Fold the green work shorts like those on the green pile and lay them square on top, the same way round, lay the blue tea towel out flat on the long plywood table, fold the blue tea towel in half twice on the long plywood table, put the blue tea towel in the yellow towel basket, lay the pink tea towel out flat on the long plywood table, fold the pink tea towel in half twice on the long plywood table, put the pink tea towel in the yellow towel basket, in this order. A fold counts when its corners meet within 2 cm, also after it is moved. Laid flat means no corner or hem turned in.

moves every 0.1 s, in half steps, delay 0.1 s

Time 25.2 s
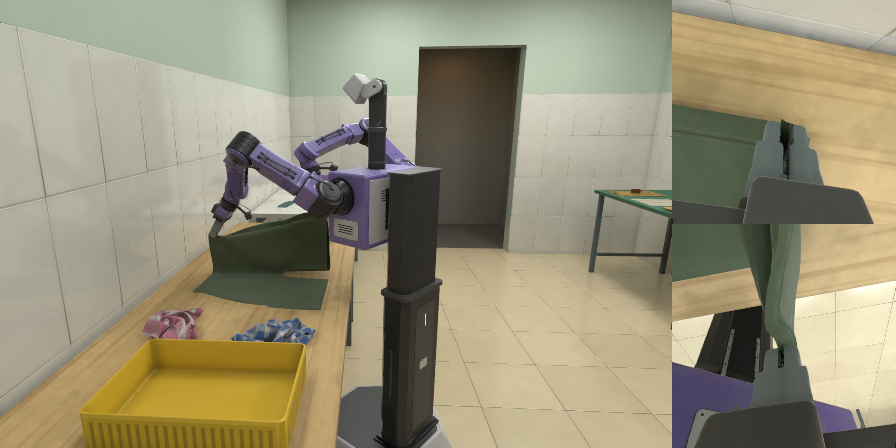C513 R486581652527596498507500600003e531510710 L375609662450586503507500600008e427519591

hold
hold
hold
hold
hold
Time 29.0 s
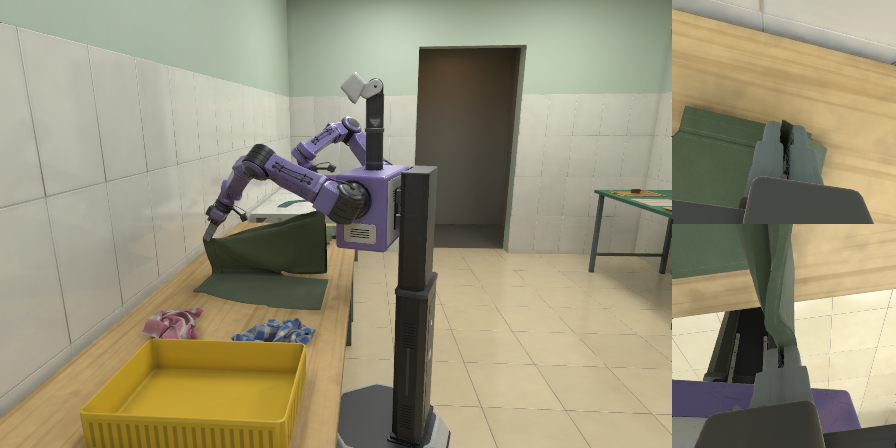C513 R484581649527596500501500600003e511509719 L373609652450586500502500600008e441529585

R516500527500514500500 L517500578500512500500e506526548 B500500524
R514500525500514500500 L517500576500512500500e506526546 B500500523
R516500525500512500500 L516500574500514500500e506524546 B500500522
R516500525500512500500 L518500574500514500500e509524544 B500500521
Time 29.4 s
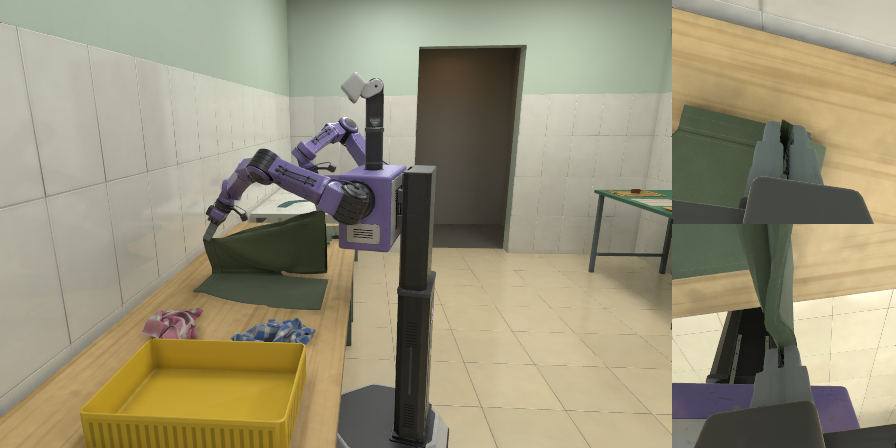C513 R484581649526596499502500600003e508509721 L373609652450587500501500600008e443533585

R514498525500512500500 L516500572500512502500e509526544 B500500520
R514500525500512498500 L516500570502512502500e509522544 B500500519
R512500522500510498500 L515500565502512502500e507522542 B500500518
R513500520500510498500 L514500563500512500500 B500500517
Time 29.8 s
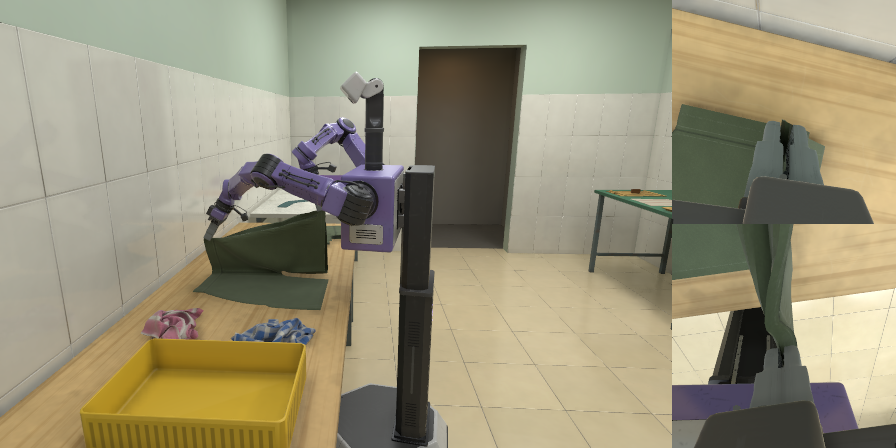C513 R484581649526596499502500600003e506510723 L373609653450587500502501600008e446537587

R511498518502510500500 L514498559500510500500 B500500516
R513498518502510500500 L513498555500510500500 B500500515
R511500518500510500500 L513498553500508500500 B500500513
R511500518500508500500 L512500551502508500500 B500500512
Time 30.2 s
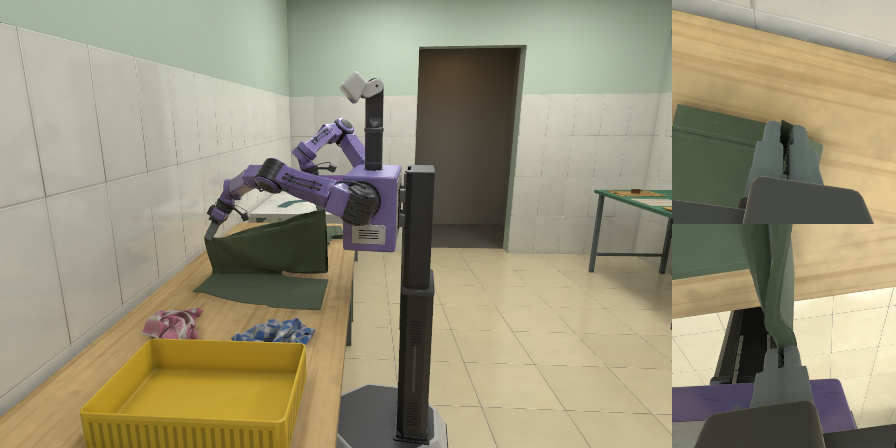C513 R484581650527596499503500600003e504510724 L373609654450587501503501600008e449540588

R509500516500508500500 L510500546502508500500 B500500510
R508498514500506500500 L509500542 B500500509
R508498512500506500500 L508500536500506500500 B500500508
R509500510500506500500 L507500530500506500500 B500500506
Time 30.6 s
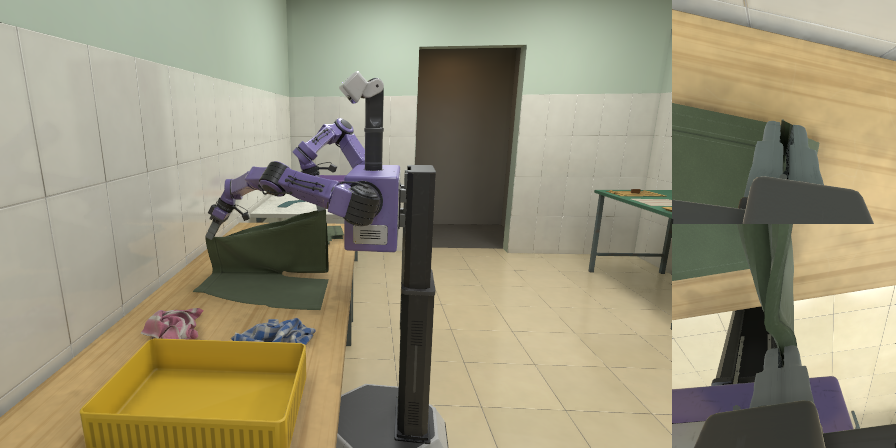C513 R485581650526596499504500600003e503510726 L374609657450587502504500600008e452543591

R507500509 L507500528 B500500505
R505500509500504500500 L504498523500504502500
L505500519
R503498505 L504500515500504502500
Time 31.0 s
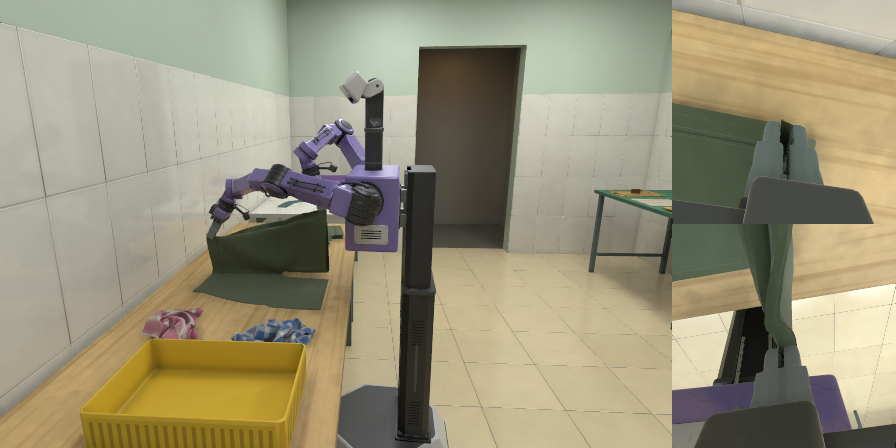C513 R485581651526596498506500600003e504511727 L375609659450587503506500600008e454545594

R504498503500502500500 L502500511
R504498503 L503500509
hold
hold
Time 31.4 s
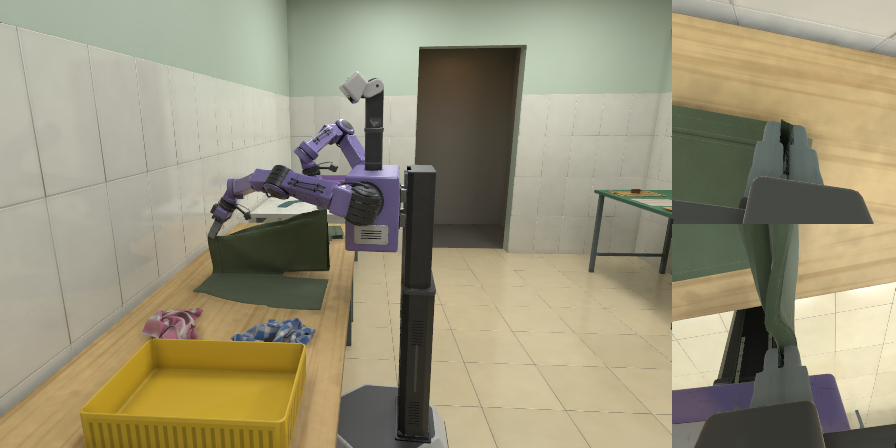C513 R485580652526597498506500600003e505511728 L375609661450586503507500600008e454546595

hold
hold
hold
R501504496 L502500500
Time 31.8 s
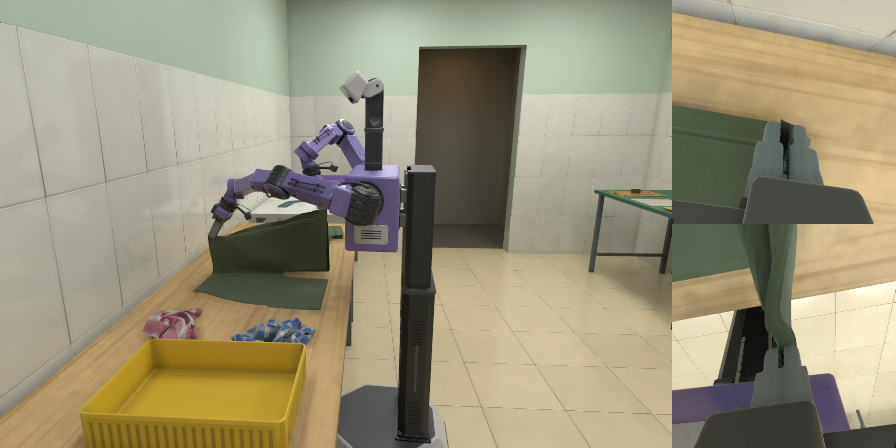C513 R486580652526597498507500600003e505511728 L375609661450586503507500600008e454546595

R502510488500502500500 L502500498500500498500
R502512476 L502502490
R499510459 L499502480
R496508440 L498504465
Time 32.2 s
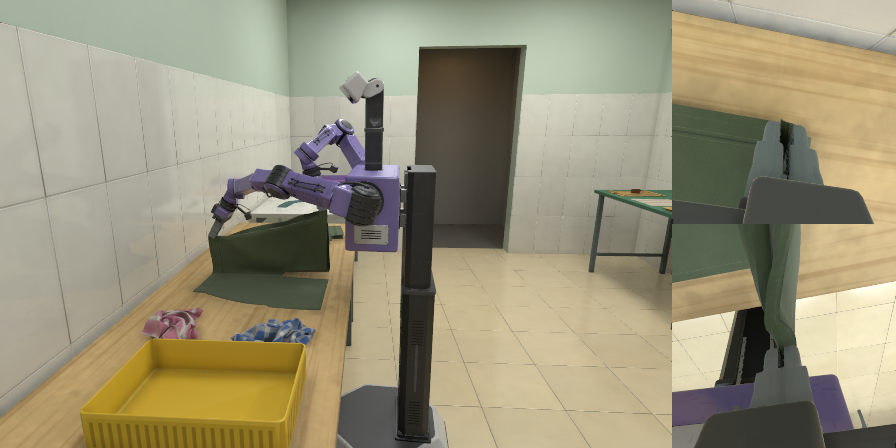C513 R486582651526596498507500600003e504511727 L375609661450587503507500600008e454546595

R495510422e451480433 L498504455
R493516408e443482417 L497508447
R493524397e437486406 L496512440
R492532391e437492396 L496516438
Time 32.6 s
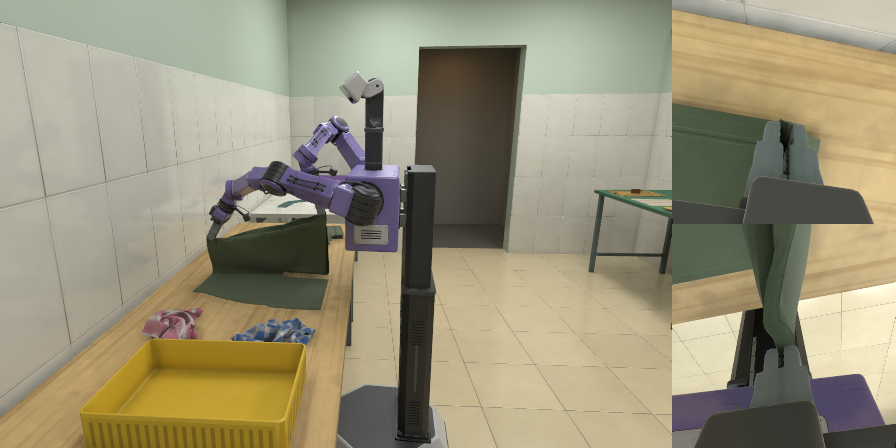C513 R485584638526597499507499600003e495507714 L375610654450587503507500600008e452541587

R493538389e439498392 L497520437
R494546391e444506391 L496524438
R494552393e447514394 L496528440
R495560398e451522394 L495534444
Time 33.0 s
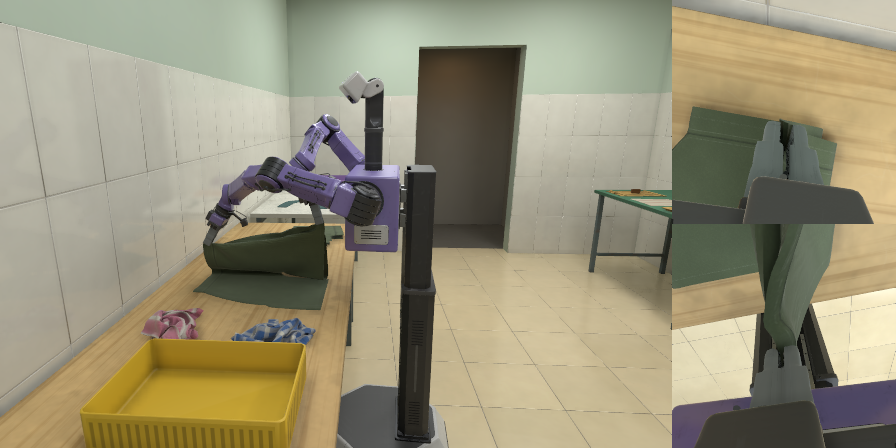C513 R483590622526596499507499600003e485507697 L374613644450587504507500600008e450537579

R494564404e455528397 L495536444
R493570408e460534402 L497540449
R494576414e464540404 L496542451
R495582420e467546409 L498546455
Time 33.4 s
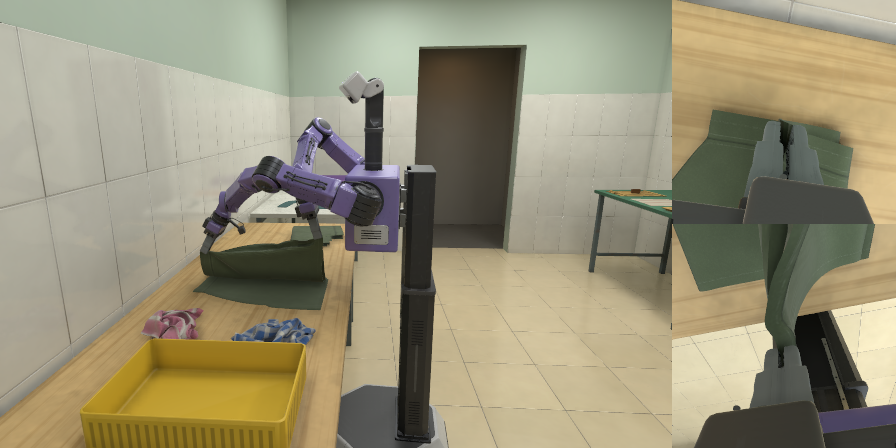C513 R482598609526596499507499600003e480510685 L374618637450587504507500600008e449537575

R494586426e472550412 L497548459
R495590434e475554419 L496550463
R496592440e479556423 L498552467
R496590451e481556434 L499550471
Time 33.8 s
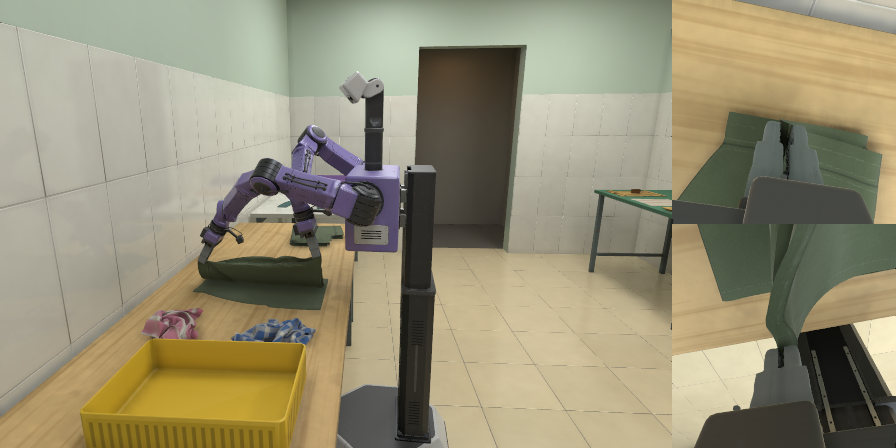C513 R482611597527596499507499600003e475517671 L373625630450587503507500600008e448539571

R497584459e483554444 L500546478
R497574469500500502500e482554460 L499540484
R500560478e480556476 L500534488
R498544486e481548491 L499524492
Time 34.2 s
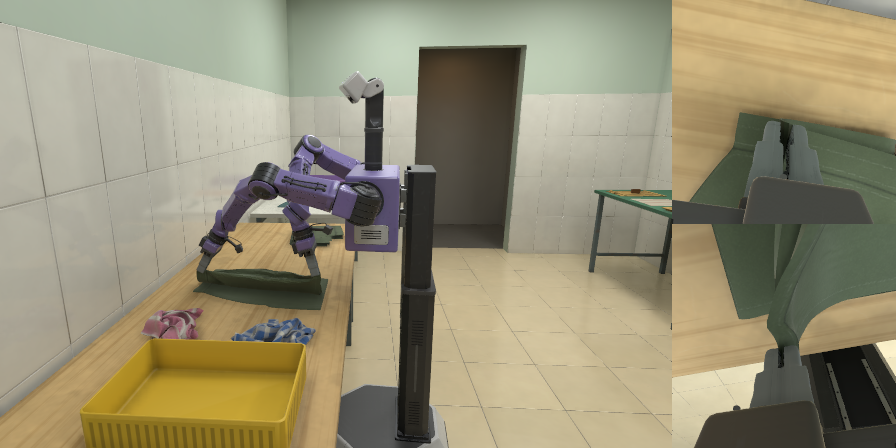C513 R481624590526596499507500600003e472526661 L373633626451587503507500600008e447542570

R499530492e484538499 L499516496
R501518496
L500504500
hold
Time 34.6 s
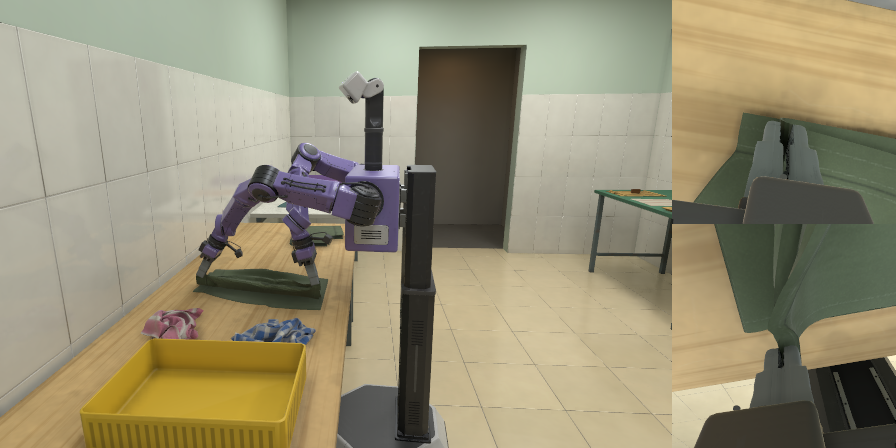C513 R481631588526597499507500600003e470533660 L373636625451587503507500600008e446543570

hold
hold
R501504496 L500502498
R499512492e494518499 L499506496
R500522486e488538498 L499510492
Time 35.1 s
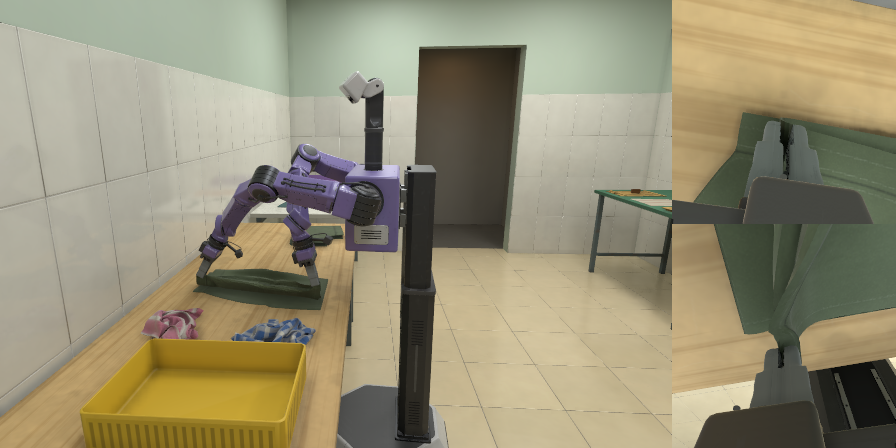C513 R481631588526597498507500600003e470533660 L373636625451587503507500600008e446543570

R499532482e484552497 L498514487502502502500
R499536480e484558497 L498516487
R499538482498500500500e484562497 L498518487
R499538484e489556496 L500516490
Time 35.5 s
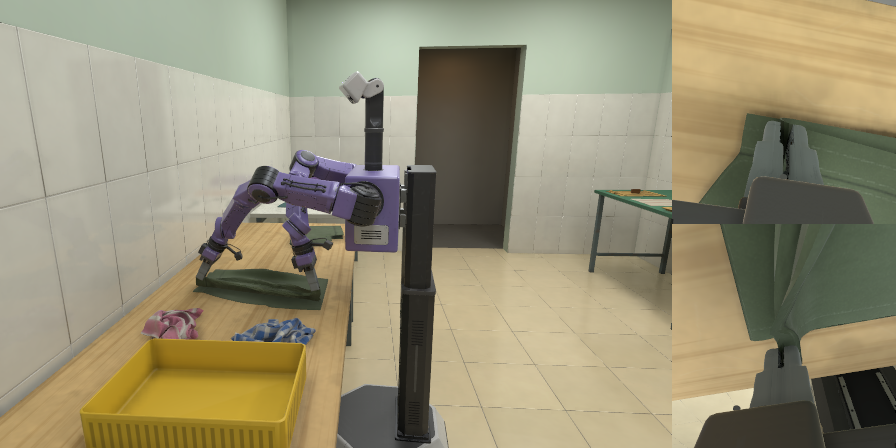C513 R481636585526597498507500600003e467542659 L372639623450586504508500600008e446544569

R500538486e490554496 L500516490
R500536490e493550495 L499514492
R502534490e495546495 L499514494
R501528494e496538497 L499512494
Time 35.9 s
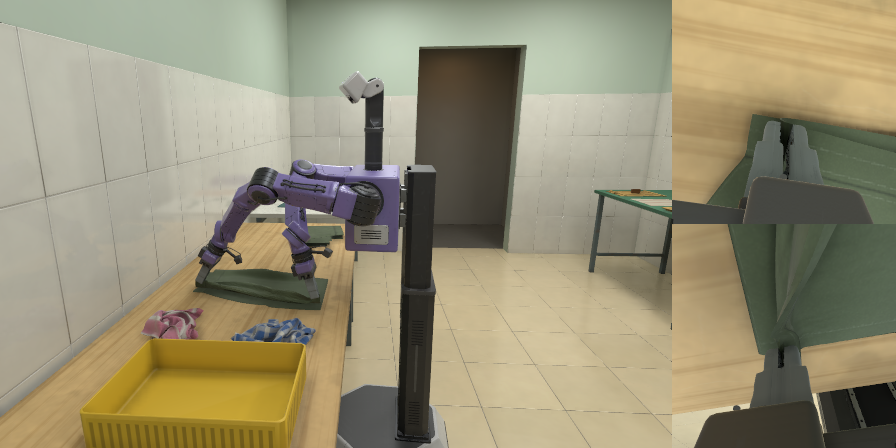C513 R480641583526597498507500600003e466550658 L372641622450586505508500600008e446545568

R501522496e498528500
Re498520500 L500506498
hold
hold
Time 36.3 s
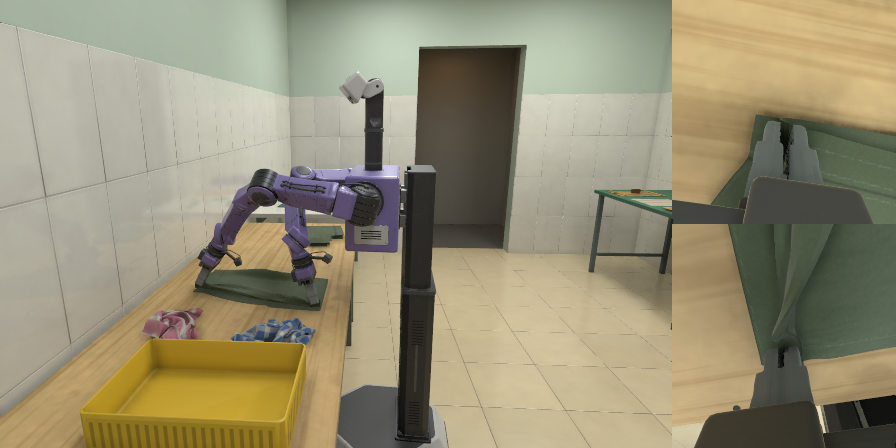C513 R480645582526597498507500600003e465553658 L372642621450586504508500600008e446546568

hold
hold
R500502498500500500506e500506500 L498498498
R501502496500500500512e500512502 L499498496498498498507
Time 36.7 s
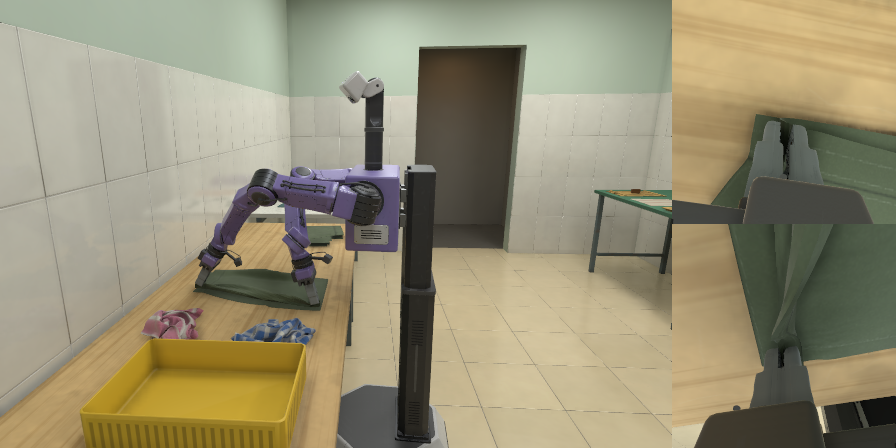C513 R480645582526597498507500600004e465554658 L372643621450586504508500600008e446546568

R501502494e498522500 L499498494
R499500494502500500508e497524504 L499498494498498498512
R499498494e497524504 L499496494
R499500494500500500507e500520502 L499500494500500500507
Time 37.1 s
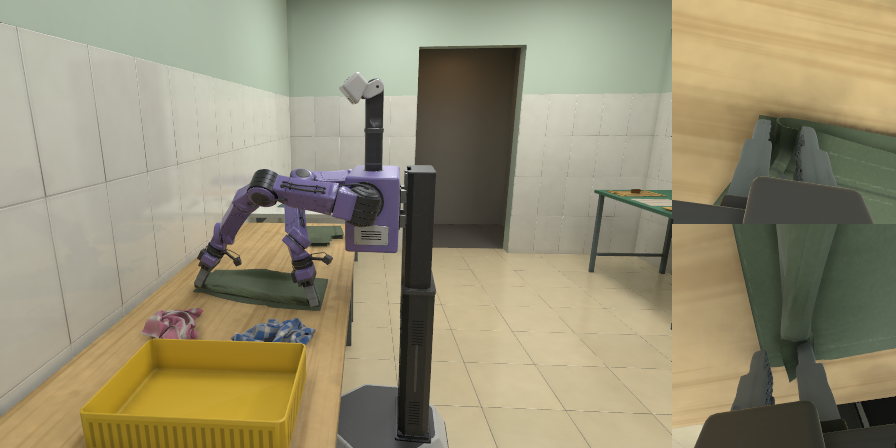C513 R480645581526597498507500600023e465557659 L372642620451587503507500600023e446546568

R501500494e500512502 L499498492
R499500492e501506496 L499498492
R500500490e501512496 L500498490e499498494
R500498486500500500504e503516494 L500498488500500500504e498500489
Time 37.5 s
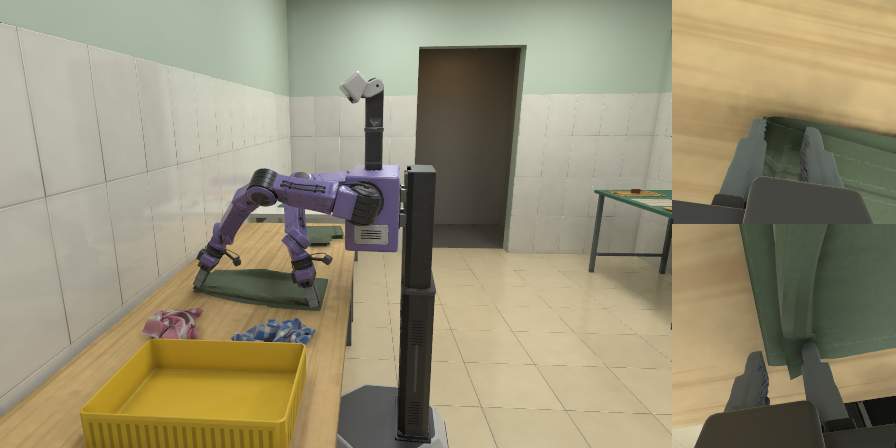C513 R480645580526597498507500600030e465559659 L372642619450587503507500600030e446546567

R499494482e504514489 L497494481
R498488477500500500504e506504487 L498490477500500500504
R500484478e505498485 L498484475
R499478482500500500508e504494487 L499478480500500500508
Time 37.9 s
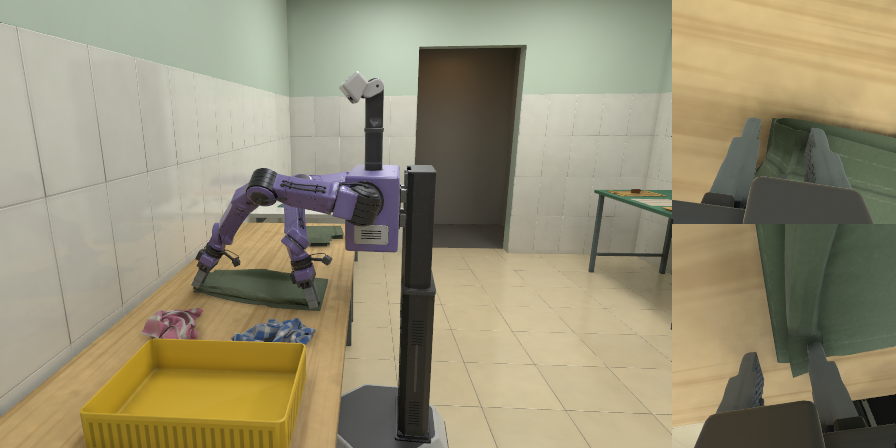C513 R480644578526597498507500600038e466561657 L372641617450587503507500600038e445545565

R499472492e500486498 L502472486499500496500
R498460500500500500509e497478506 L503464492499500492509
R498450510e495470515 L509456497498500487500e500486486
R499440518500500500508e492464525 L510448500498500486508e505480481
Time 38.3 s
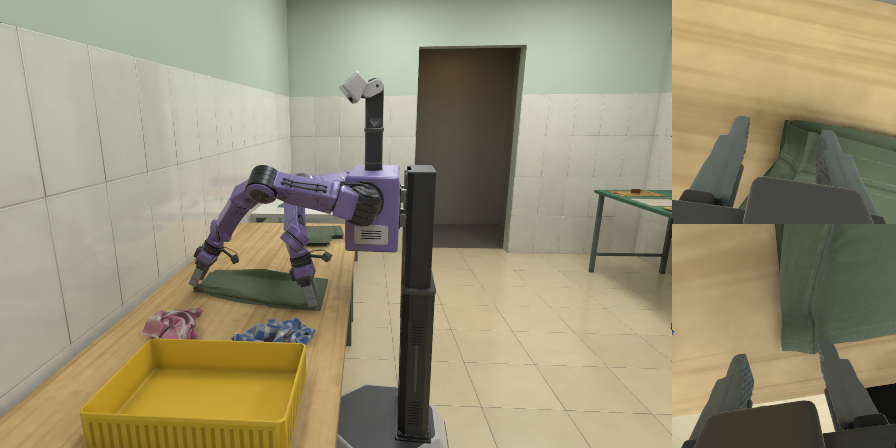C513 R480640576526597498508500600055e466559656 L372638614452588503507500600055e446542562

R500430526e490458533 L510438502499500484500
R499424532500500500503e491452539 L511432504501502484503
R499432530e494456537 L510440504500502488500
R500446526e495468528 L508452503500500490500
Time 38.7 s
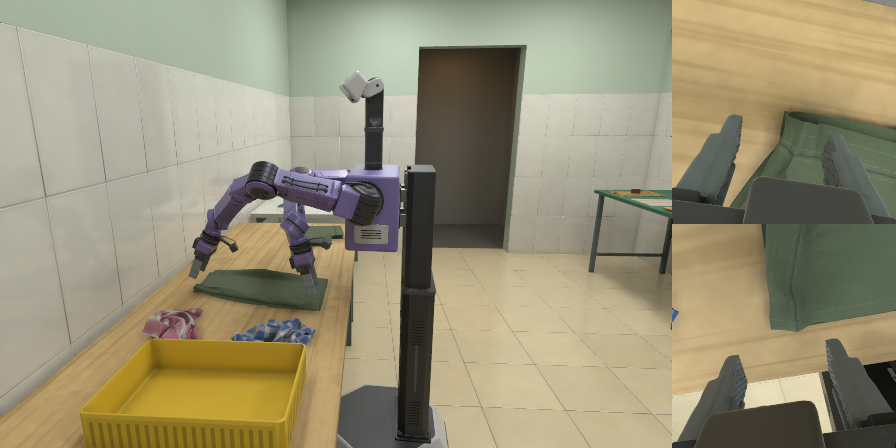C513 R480630579526597498508500600066e465553661 L373629614459591503507500600066e447539559

R501466516 L506470503499500494500
hold
hold
hold
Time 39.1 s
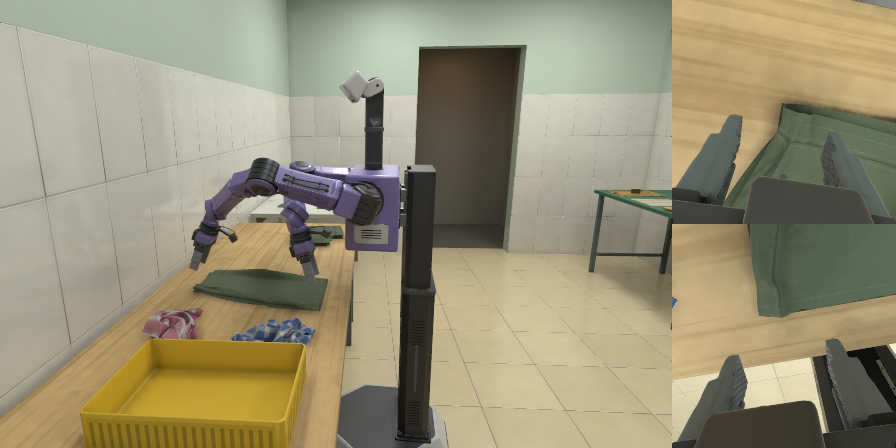C513 R480623582526597498508500600066e464549665 L374623615463593503508500600066e447537558

hold
R500508500500500500494 L501508504502500502494
R500518500500500500481 L503518507501500506482
R500534498 L506534511500500510500
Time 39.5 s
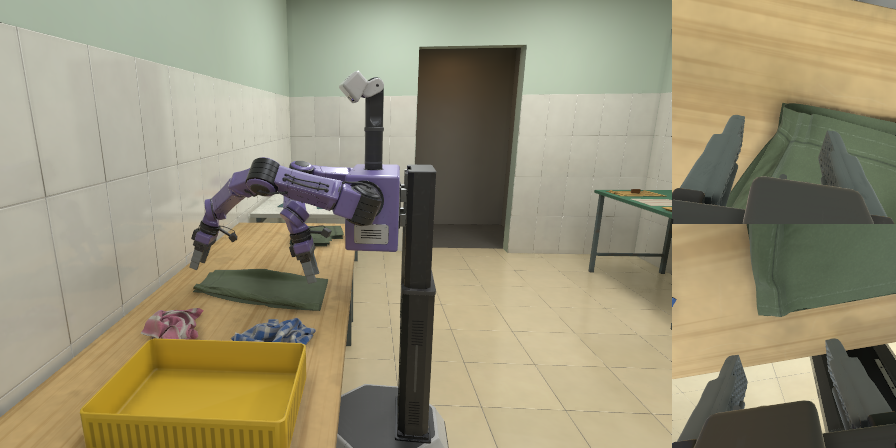C513 R480623582526597498508500600062e464549665 L374623615463593503508500600060e447537558

R500546498500500500488 L510544514502500514488
R502554498e500530488 L511552516501500516500
R502554498500500500493e500534488 L511552516501500516494
R500548498e500532490 L511546516502500514500
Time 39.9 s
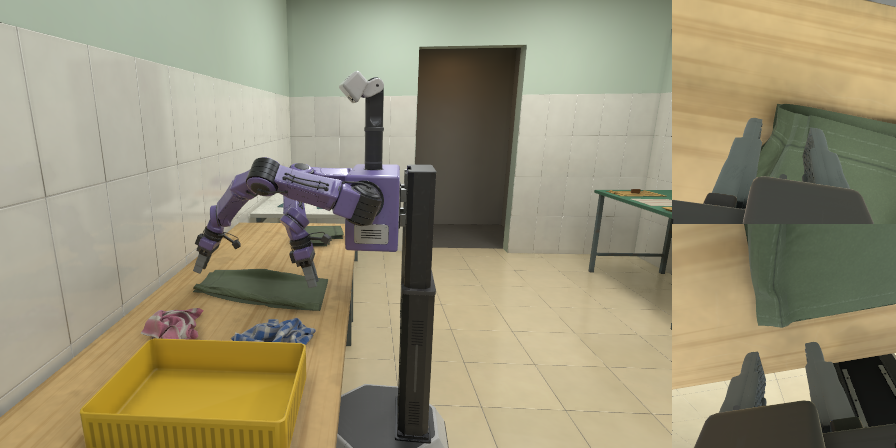C513 R480631582526597498508500600028e464553663 L375630617456590503507500600030e447537562

R500538498e501522496 L508536512502500513500
R500524498e501512496 L507524507
Re500508498
R500504500
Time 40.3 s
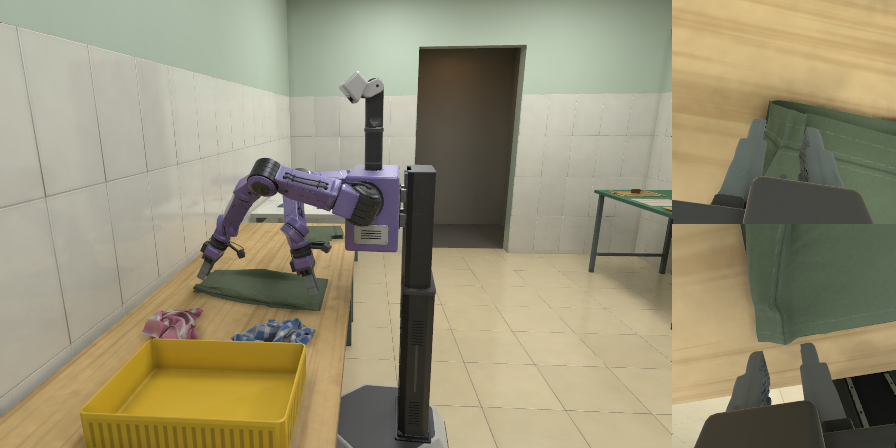C513 R480636582526596498508500600028e464556662 L377635619451587504507500600030e447538564

hold
hold
hold
R500502500 L498502502
R500504500 L496504501
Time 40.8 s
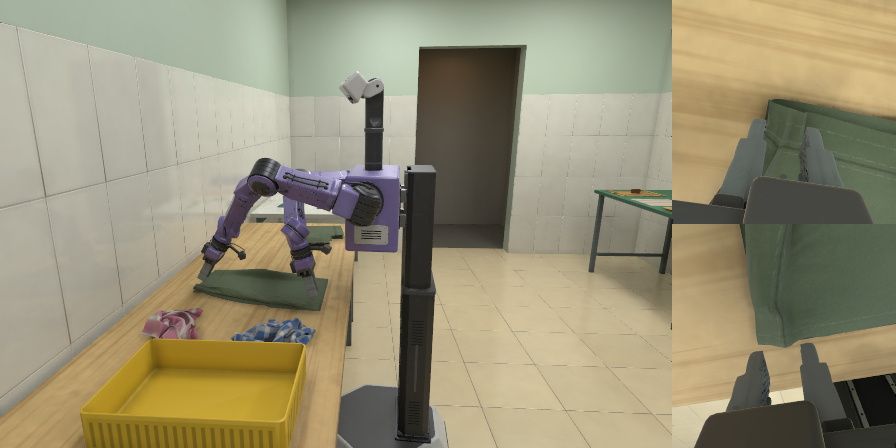C513 R480637582526597498508500600028e464556662 L377636619450586504507500600030e447538565

R500508500 L492508501
R500510500 L492510501
R500512500 L490512500
R502512500 L490512500498500500500
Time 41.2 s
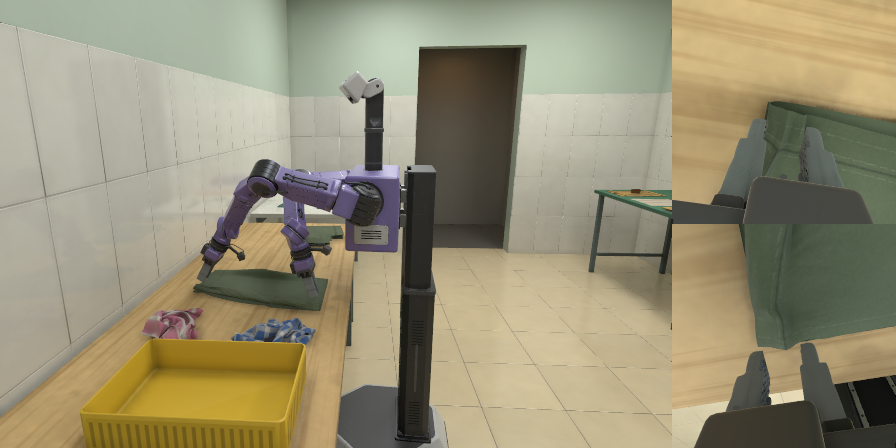C513 R480638582526597498508500600028e464556662 L376637619450586504507500600030e447539565

R502512500 L490512500
R502510500 L489512502
R500510500 L491512503
R500510500 L491512503
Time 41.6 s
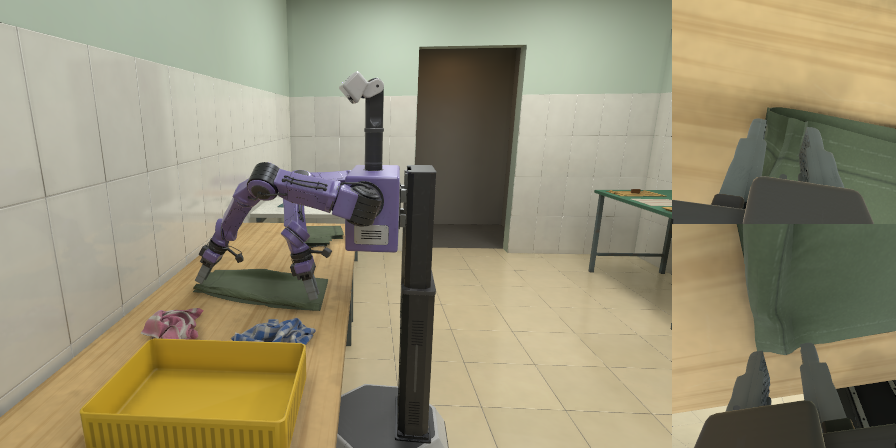C513 R480640582526597498508500600028e464557662 L374638619450587503508500600030e446541566

R500512500 L494512501
R500512500 L496512501
R500512500 L498510500
R500512500500500502500 L500510500
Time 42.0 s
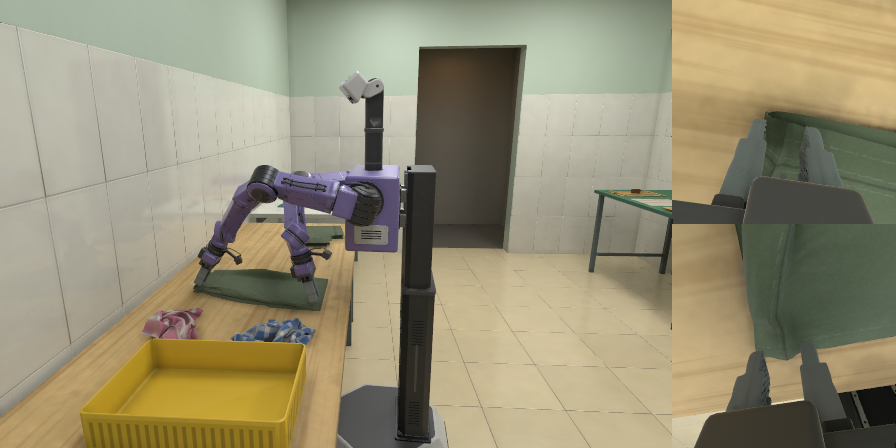C513 R480642582526597498508500600028e464558661 L373641619450587503507500600030e446544567

R500512500 L500510500
R500512500 L500512500
R500512500 L500512500
R500512502e500514502 L500512500
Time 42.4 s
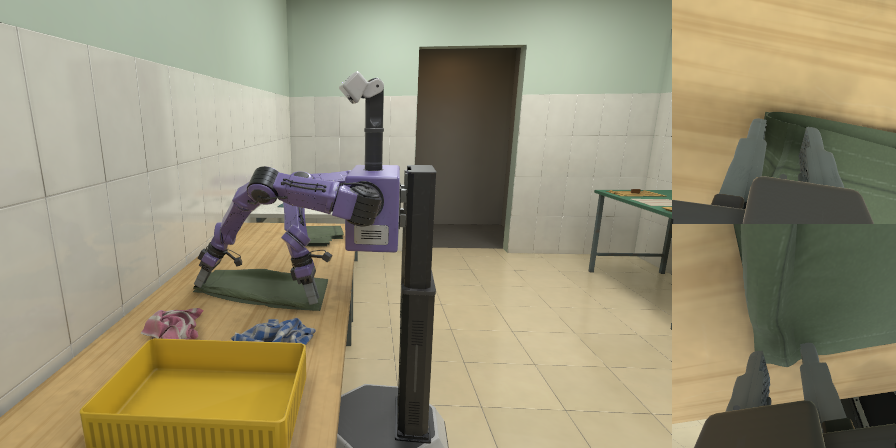C513 R480643582525597498508500600028e464559661 L373642619450587503507501600030e446544568

R500512502 L500510500
R500512502 L500510500
R500512500 L500510500500500500497
R500512500 L500512500
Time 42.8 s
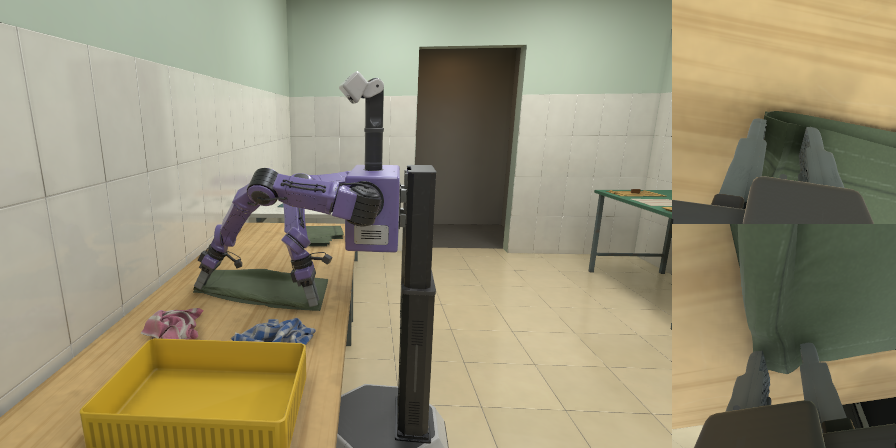C513 R480645582525597498508500600028e464561661 L373644619450587503507500600030e446545568

R500512500 L500512500
R500512500 L500512500
R500512500500500500497 L500512500
R500512500500500500496 L500510500
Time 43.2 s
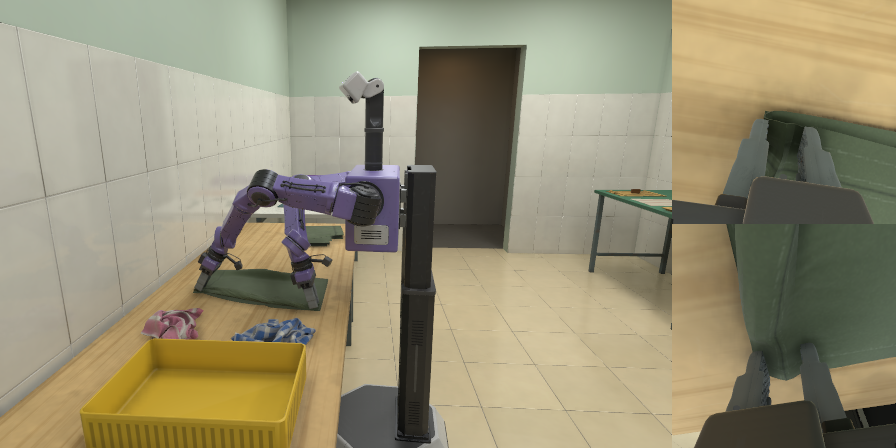C513 R480647582525597498508500600028e464562661 L373646619450587503507500600027e446547569

L500508500
R500500500 L500500500
hold
hold
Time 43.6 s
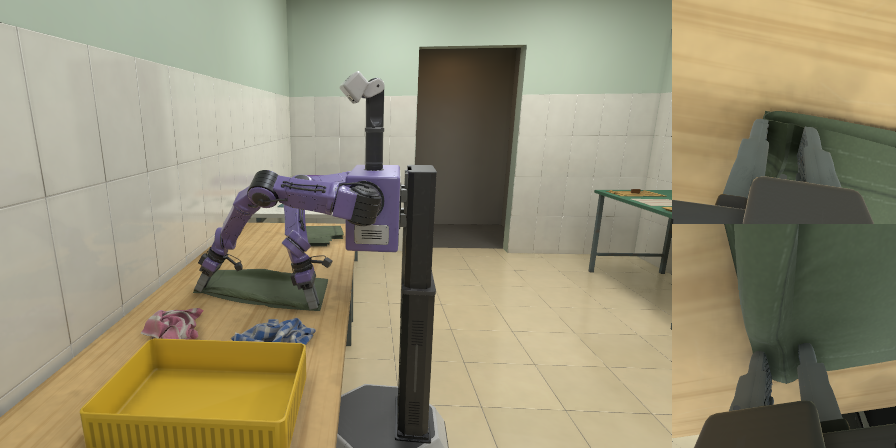C513 R480648582525597498508500600024e465562660 L373646619450586503507501600026e446547569

R500500500500500500503 L500500500
hold
hold
R500502500500500500497
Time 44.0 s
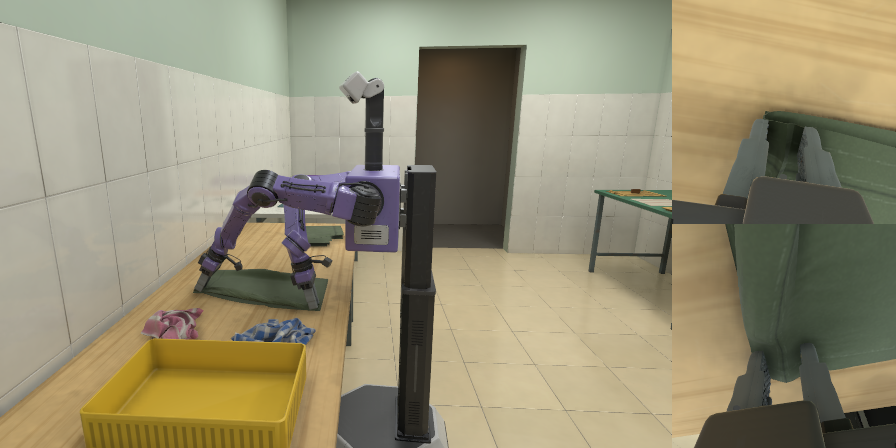C513 R480647582525597498508500600027e465562660 L373646619450587503507500600027e446547569

hold
L500502500
hold
R500502498500500500497 L500502500500500500496
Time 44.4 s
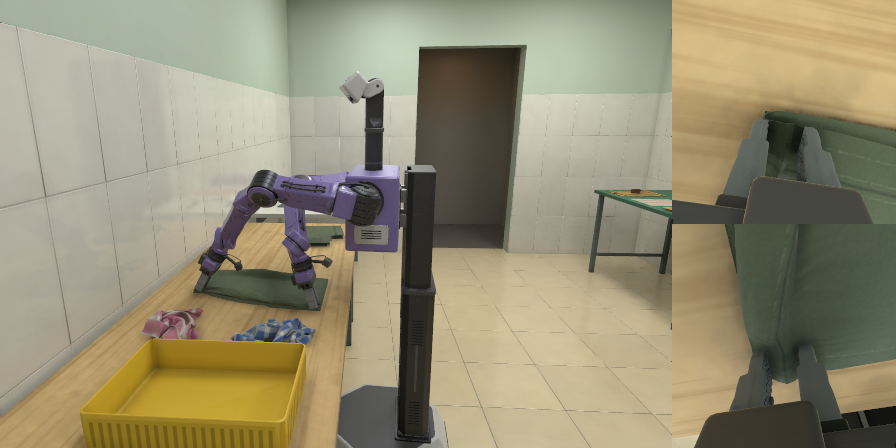C513 R480648582525597498508500600024e465562660 L373646619450587503507500600027e446547569

L500502500
R501502496500500500495 L498502498500500500493
R501502494 L499502496
R501502494500500498495 L499502494500500500496
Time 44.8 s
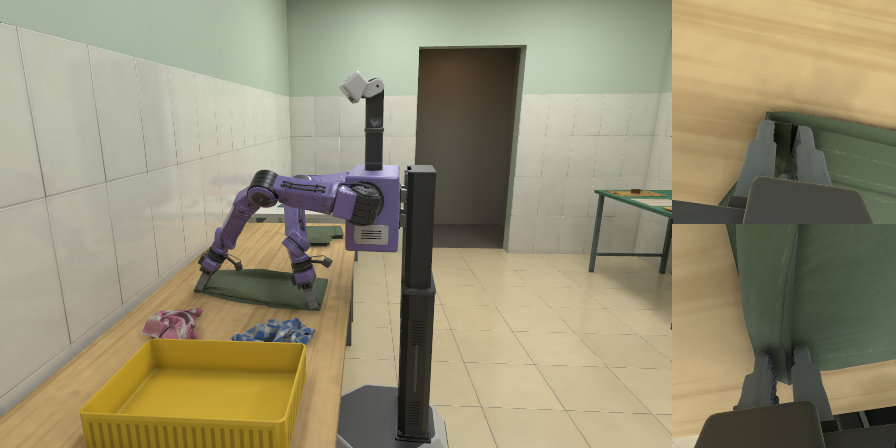C513 R480648582525597498508500600017e465562660 L373646619450587503507500600017e446547569

R501502494
R499502494500500500497 L499502496500500500495
R499502494 L499502496
R499502494500500500497 L497504493500500500497
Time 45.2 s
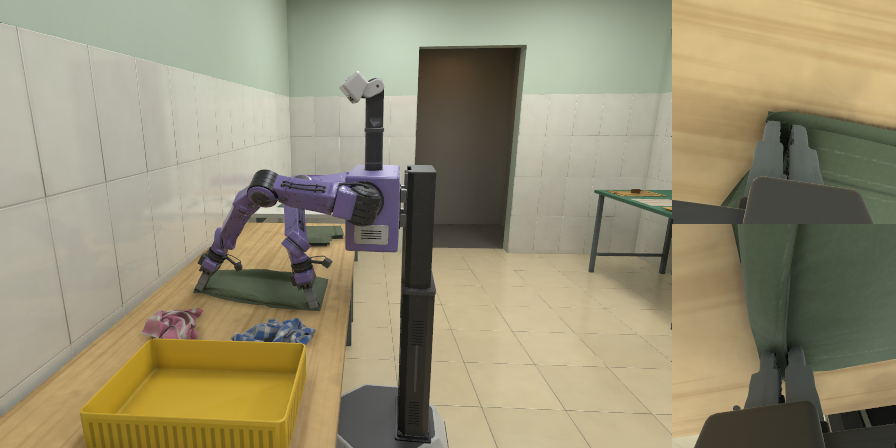C513 R480648581525597498508500600009e465562659 L373646619450587504508500600008e446547569

R499502494
R499502494 L499502494
R499502494
L497502493
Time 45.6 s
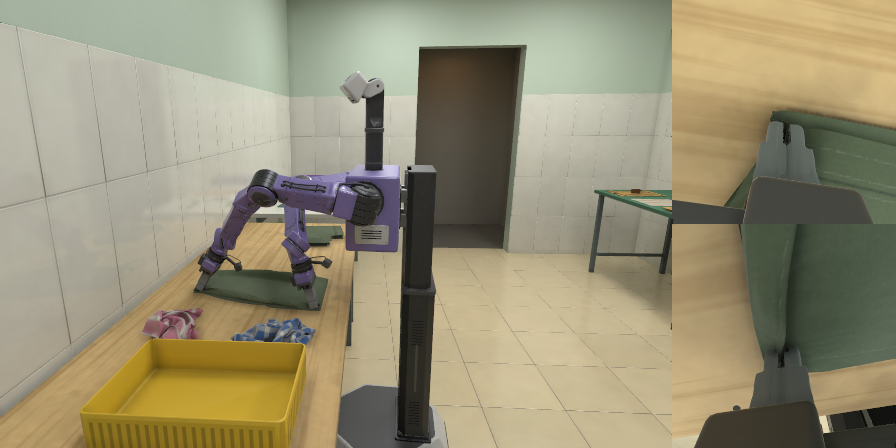C513 R480648580525597499508499600003e465562658 L373646618450586504508500600004e446547568

L497504495
hold
L498504498
L498502498
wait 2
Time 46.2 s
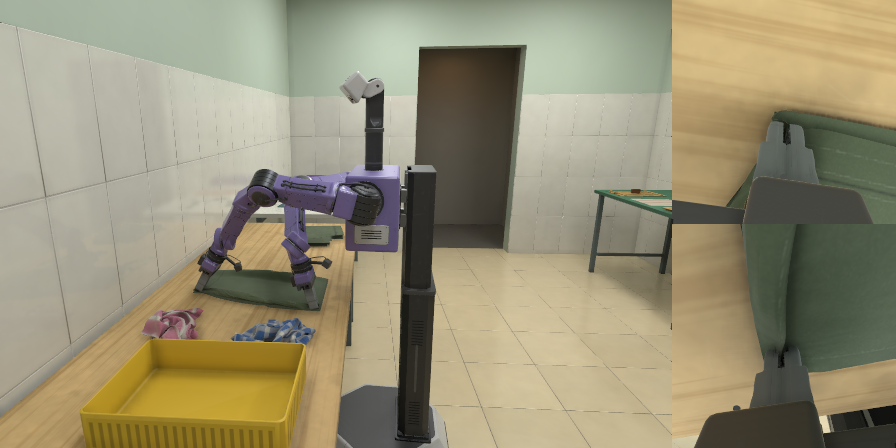C513 R480648580525597499508499600003e465562658 L373646618450586504508500600003e446546568

R500494502 L500498500
R501484506 L500492502
R500466514 L499482506
R503452521498498500500 L500474512
R502440527e490462537 L499466516
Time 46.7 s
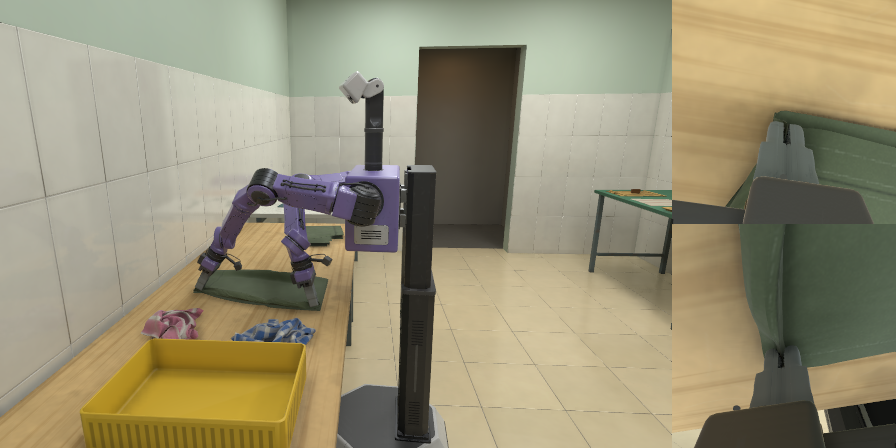C513 R480645581525597498508500600003e465560659 L373645618450587503508500600003e446546568

R503436531e491458539 L501462518
R501434531e493458541 L501460516500500498500
R501436531e494462535 L502462514
R502446525 L500466512
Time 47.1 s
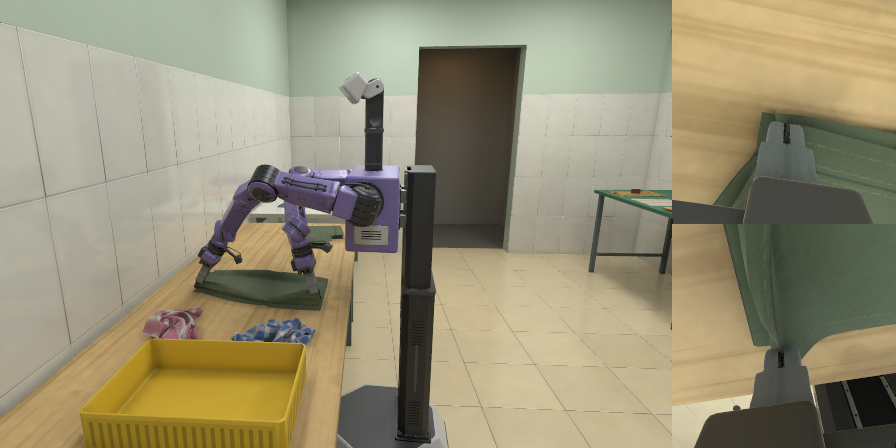C513 R480634586525597498507501600003e463552666 L373638621450587504508500600003e447542568

R501458518 L500476510
R502476513 L501486506
hold
hold
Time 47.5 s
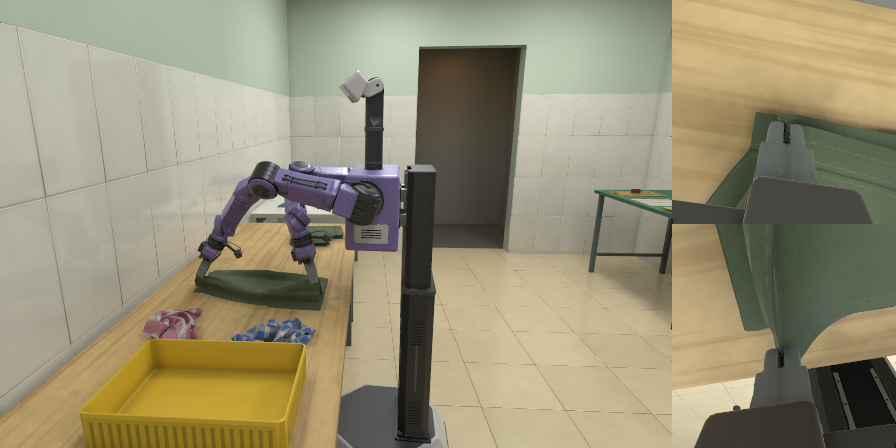C513 R480629588525597498507500600003e463549669 L373635622451587504508500600003e447541568

R500498500
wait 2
R501494506 L499496504
R502486514 L500490510
R502470533 L501480520
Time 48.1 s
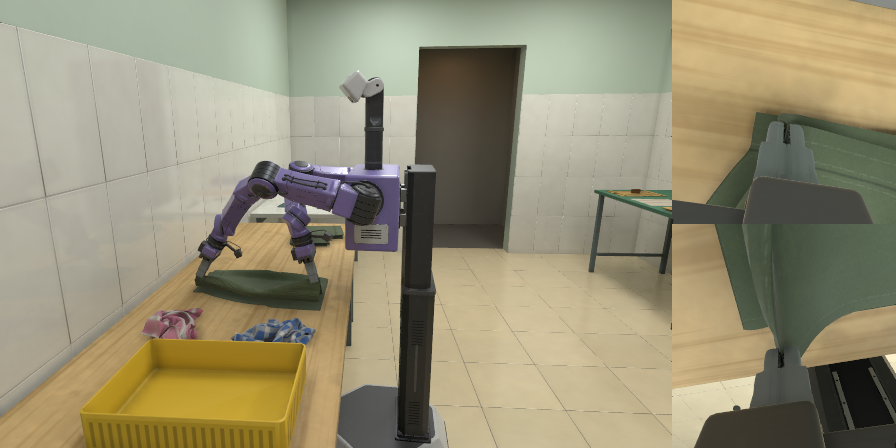C513 R480628589526597498507500600003e463549669 L373635622451587504508500600003e447540568

R504454549e499472553 L503470529
R507438566 L503460539
R507428576 L504452547
R508422585500500498500 L503450551
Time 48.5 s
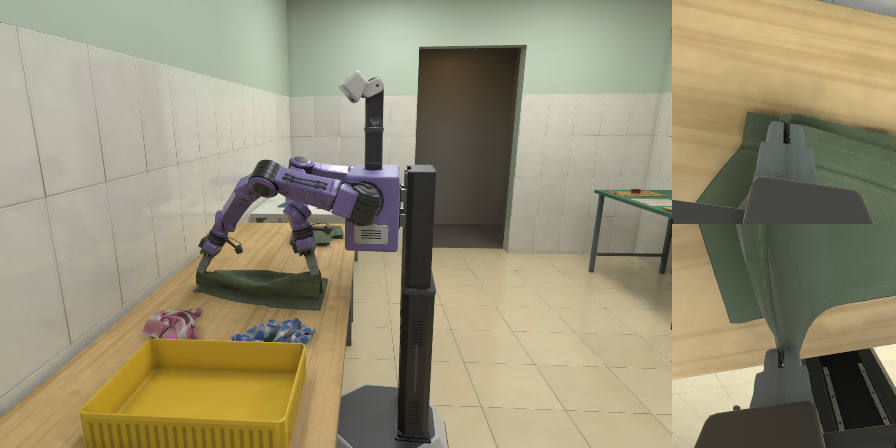C513 R481622595525597498507500600003e463545676 L373631625451587504508500600003e447539570

R509420589e520450597 L503450553500500502500e508492526
R509422591e526454600 L505450556e507494528
R508422593e532458599 L505450556e507496528
R508422593e538460600 L504452558
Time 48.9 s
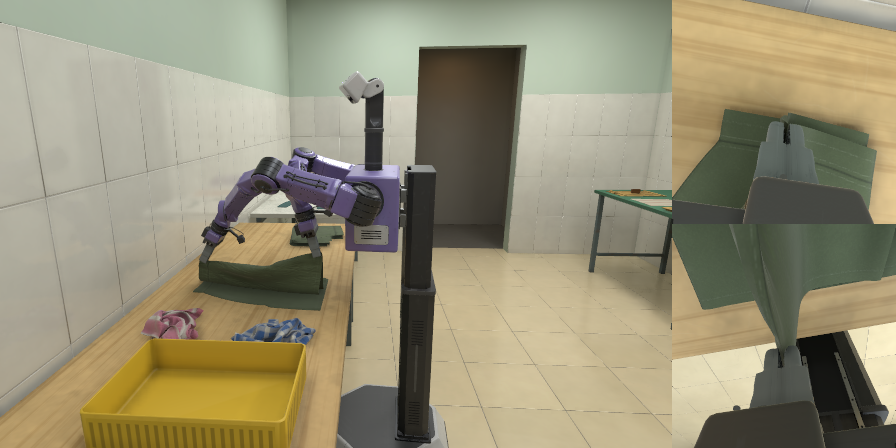C513 R482609610526597497507501600003e467535695 L374623634450587503508500600003e449537575

R510422593e544462599 L504452558
R510424595e550466598 L504454558
R510426595e556468597 L504456558
R510428597e565472596 L504456560
